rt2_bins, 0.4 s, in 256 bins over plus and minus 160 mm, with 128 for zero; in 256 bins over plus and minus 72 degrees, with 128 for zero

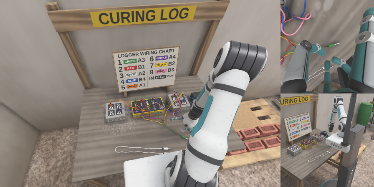R 374 -220 116, 0 0 -100, -94 35 0, 26, tips 0 -21 133, 113 -37 129, 12 17 132, -12 17 132, -111 -36 131. Base. Camera 18 172 976, 63 -12 -76, -18 -98 0

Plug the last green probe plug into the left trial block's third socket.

0 112 130 76 128 128 119 204 128 127 128 128 128 128 129 129 128 127 129 128 128 128 128 128 128 128
